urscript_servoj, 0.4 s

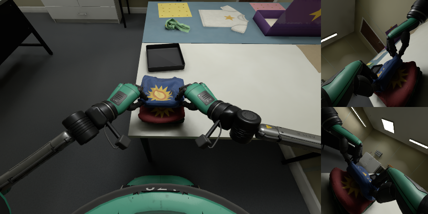R joints 39 70 -71 138 -20 -34 79, 406 -72 900, 46 32 -83, 68 48 56, 1, tips 16 38 124, 24 55 127, 5 53 127, -12 47 122, -28 49 109. L joints -3 49 -29 139 5 -33 32, 406 63 900, 47 -32 -83, -68 47 -56, 2, tips 15 -36 124, 22 -54 127, 1 -51 127, -12 -47 122, -27 -49 110. Torso joints 259. Base. Head 0 51. Camera 121 0 1298, 54 0 -84, 0 -100 0
servoj([0.6770, 1.2252, -1.2476, 2.4164, -0.3504, -0.5866, 1.3828]) # right
rq_move(252) # right
set_thumb([0.016, 0.038, 0.124]) # right
set_index([0.024, 0.055, 0.127]) # right
set_middle([0.005, 0.053, 0.127]) # right
set_ring([-0.012, 0.047, 0.122]) # right
set_little([-0.028, 0.049, 0.109]) # right
servoj([-0.0465, 0.8520, -0.5002, 2.4186, 0.0836, -0.5719, 0.5650]) # left
rq_move(251) # left
set_thumb([0.015, -0.036, 0.124]) # left
set_index([0.022, -0.054, 0.127]) # left
set_middle([0.001, -0.051, 0.127]) # left
set_ring([-0.012, -0.047, 0.122]) # left
set_little([-0.027, -0.049, 0.110]) # left
set_torso([0.259])
set_base([0.000, 0.000, 0.0000])
set_head([0.0006, 0.8918])

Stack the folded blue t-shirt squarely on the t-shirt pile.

servoj([0.5807, 1.2293, -1.2349, 2.4191, -0.5179, -0.5860, 1.4747]) # right
rq_move(255) # right
set_thumb([0.019, 0.069, 0.109]) # right
set_index([0.019, 0.034, 0.118]) # right
set_middle([0.005, 0.041, 0.121]) # right
set_ring([-0.012, 0.048, 0.122]) # right
servoj([-0.1529, 0.8304, -0.4717, 2.4169, -0.0038, -0.4955, 0.5749]) # left
rq_move(255) # left
set_thumb([0.019, -0.069, 0.109]) # left
set_index([0.019, -0.031, 0.116]) # left
set_middle([0.005, -0.040, 0.121]) # left
set_ring([-0.012, -0.048, 0.122]) # left
set_little([-0.028, -0.050, 0.110]) # left
set_base([0.000, 0.000, 0.0002])
set_head([0.0006, 0.8908])
